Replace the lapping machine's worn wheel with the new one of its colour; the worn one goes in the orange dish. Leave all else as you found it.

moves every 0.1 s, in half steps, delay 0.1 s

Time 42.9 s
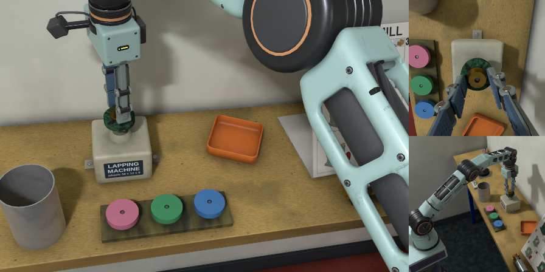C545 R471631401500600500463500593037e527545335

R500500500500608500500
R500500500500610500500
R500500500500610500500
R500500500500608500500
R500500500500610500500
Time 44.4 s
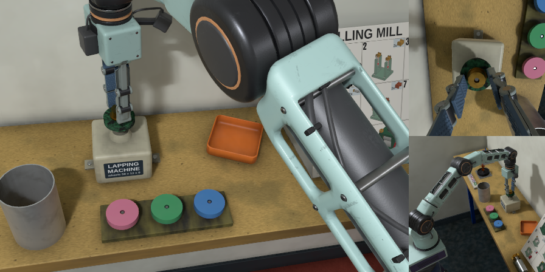C545 R471632401500600500541500409037e515544327

R500500500500610500500
R500500500500602500500
R500500500500570500500
R500500500500538500500
R500500500500516500500
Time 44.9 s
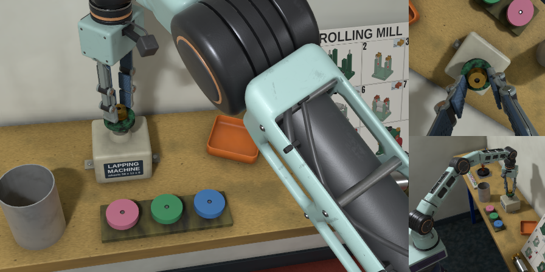C545 R471631401500600500449500414037e511546325

hold
hold
R500500500500500500478
hold
hold
hold
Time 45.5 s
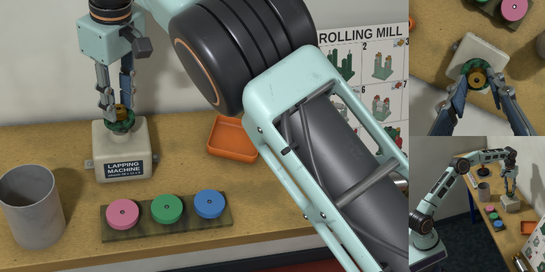C545 R471631401500600500445500416030e511546325

hold
hold
hold
hold
R500500500500454500500
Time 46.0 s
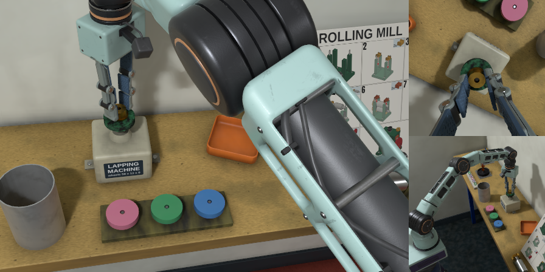C545 R471631401500600500445500416027e511546325

R500500500500406500500
R500500500500392500500
R500500500500392500500
R500500500500392500500
R500500500500390500500
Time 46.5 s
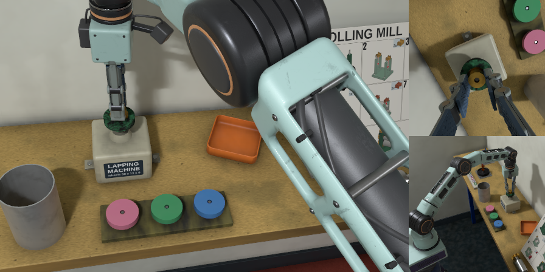C545 R471631401500600500518500402027e514545327

R500500500500390500500
R500500500500390500500
R500502500502392500500
R500502500502392500500
R500502500500392500500
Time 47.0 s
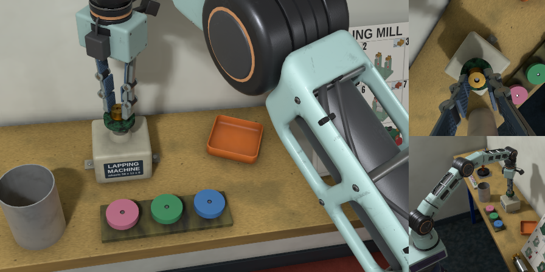C545 R471631401500600500594500466027e518544329

R500502500500392500500
R500502500500392500500
R500502500500390500500
R500502500500392500500
R500502500500390498500
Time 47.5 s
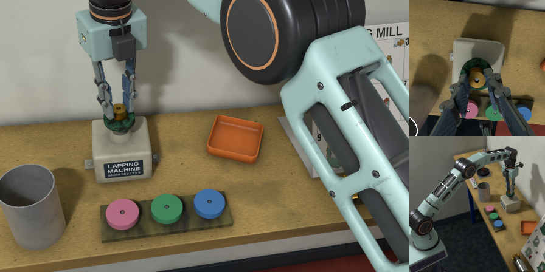C545 R471631401500600500578500563027e522544332

R500502500500390500500
R500502500500392500500
R500502500502392500500
R500502500500392500500
R500502500500390500500
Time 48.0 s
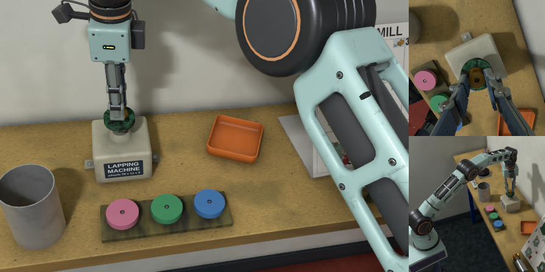C545 R471631402500600500485500599027e526545335

R500502500502390500500
R500502500502392500500
R500502500500390500500
R500502500500392500500
R500502500500396500500
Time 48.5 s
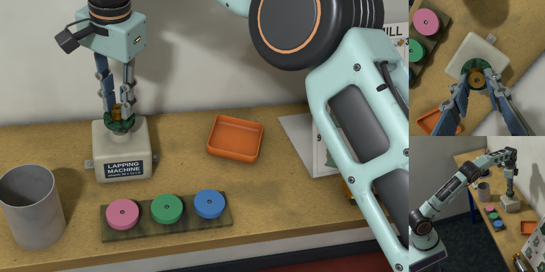C545 R471631402500600500404500528027e530547338

R500502500500428500500
R500502500500460500510
R500502500500484500500
hold
hold
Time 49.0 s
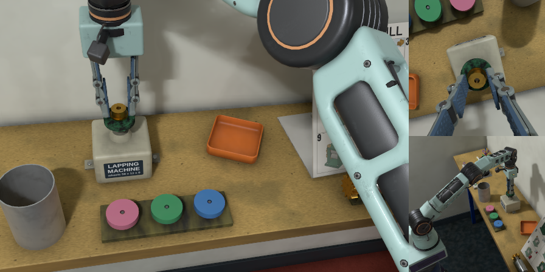C545 R471631402500600500402500481037e531547339

hold
hold
R500500500500546500500
R500500500500592500500
R500498500500608500500
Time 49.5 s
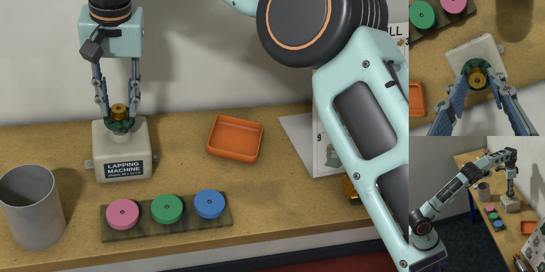C545 R471631402500600500400500505037e531547338

R500498500500608500500
R500500500500608500500
R500500500500608500500
R500500500500608500500
R500500500500610500500
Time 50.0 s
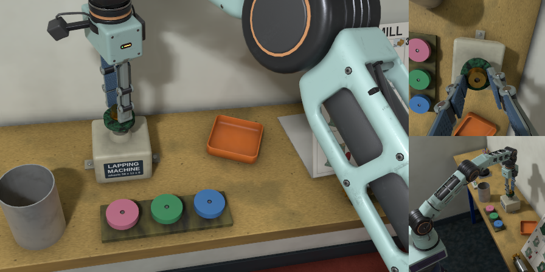C545 R471631401500600500463500593037e526545335

R500500500500608500500
R500500500500608500500
R500500500500608500500
R500500500500608500500
R500500500500608500500
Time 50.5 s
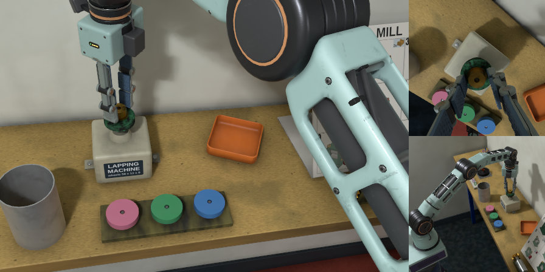C545 R471631401500600500552500585037e523544333

R500500500500610500500
R500500500500608500500
R500500500500606500500
R500500500500608500500
R500500500500610500500
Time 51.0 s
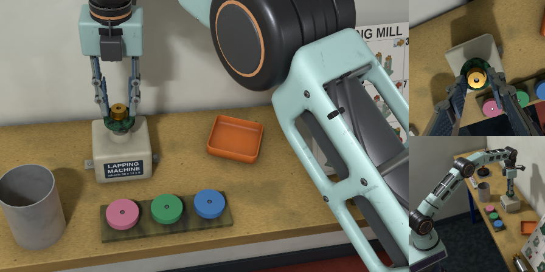C545 R471631401500600500600500499037e520544330

R500500500500610500500
R500500500500608500500
R500500500500608500500
R500500500500608500500
R500500500500608500500
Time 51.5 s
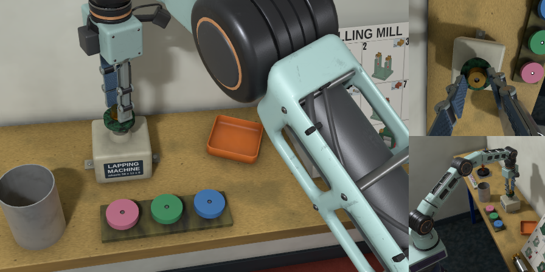C545 R471631401500600500549500413037e516545328

R500500500500608500500
R500500500502610500500
R500500500502602500500
R500500500500570500500
R502502500500538500500
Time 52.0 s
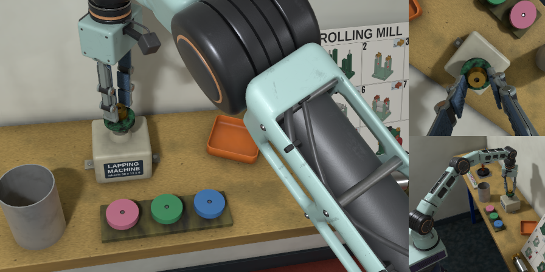C545 R471631401500600500455500411037e512545325

R500502500500516500500
hold
hold
R502500500500500500478
hold
hold
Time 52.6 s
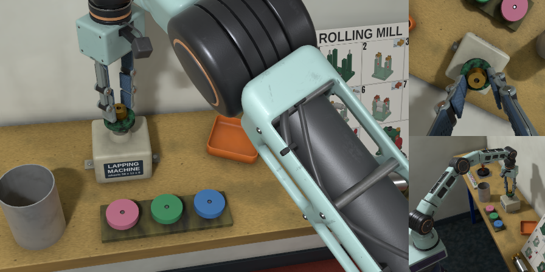C545 R471631401500600500445500416037e511546325

hold
hold
hold
hold
hold
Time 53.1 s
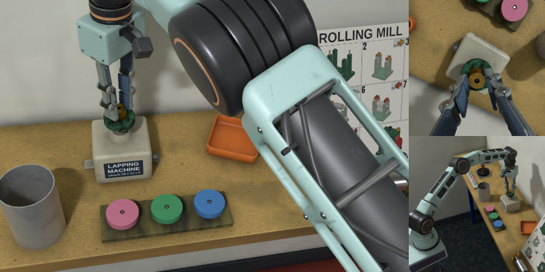C545 R471631401500600500445500416027e511545325

R500500500500454500500
R500500500500406500500
R500500500500392500500
R498500500500392500500
R498500500500392500500
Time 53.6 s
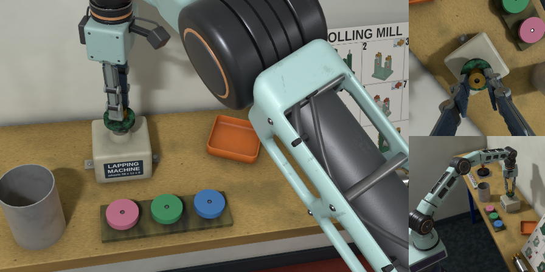C545 R471631401500600500508500400027e514545327

R498500500500392500500
R500500498500390500500
R500500498500390500500
R500500498500390500500
R500500498500390500500
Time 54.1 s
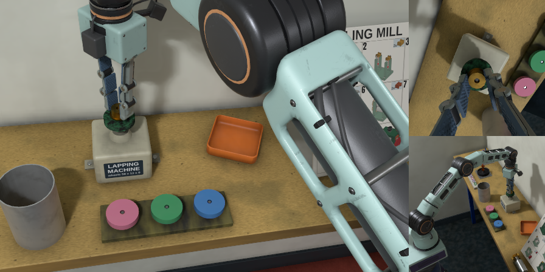C545 R471631402500600500590500456027e518544329

R500500498500392500500
R500500498500392500500
R500500498500392500500
R500500498500390500500
R502500498500390500500
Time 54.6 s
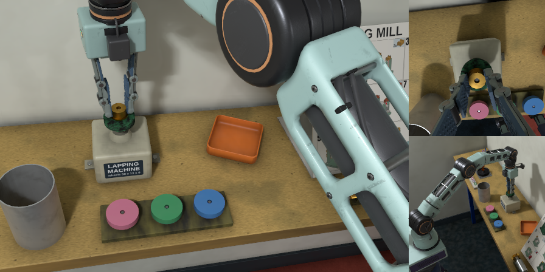C545 R471631402500600500589500545027e521544332

R502500498500390500500
R502500498500392500500
R502500498500392500500
R502500498502390500500
R502500500502390500500
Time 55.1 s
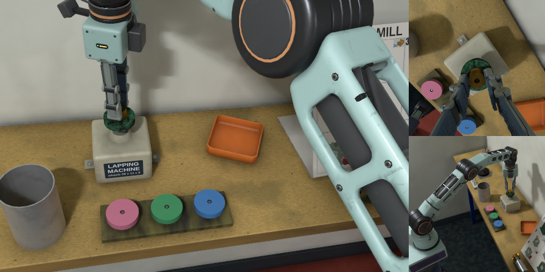C545 R471631401500600500495500600027e526545335

R502500500502392500500
R502500500502394500500
R502500500502392500500
R502500500502392500500
R502500500500392500500
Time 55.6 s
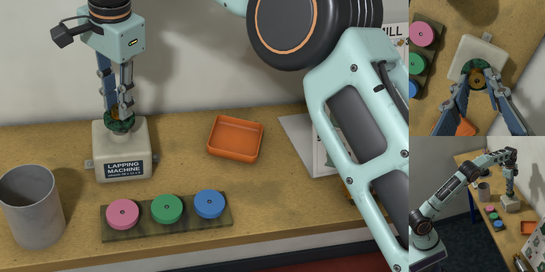C545 R471631401500600500412500547027e529546337

R500500500500396500500
R500500502500428500500
R500500502500462500510
R500500502500486500500
hold
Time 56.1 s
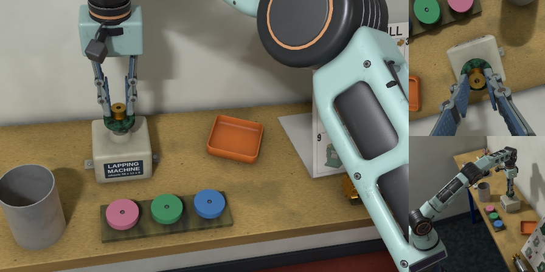C545 R471631401500600500402500482028e531547339

hold
hold
hold
R500502498500546500500
R500500498500592500500
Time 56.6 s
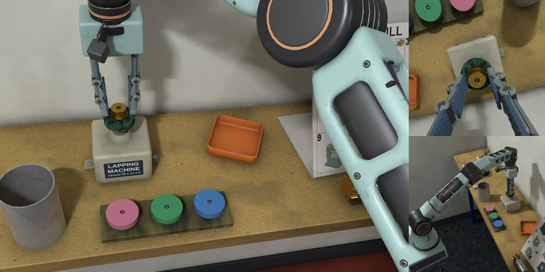C545 R471631402500600500400500495037e530547338

R500498500500606500500
R500498502500608500500
R500500500500608500500
R500500500500608500500
R500500500500610500500
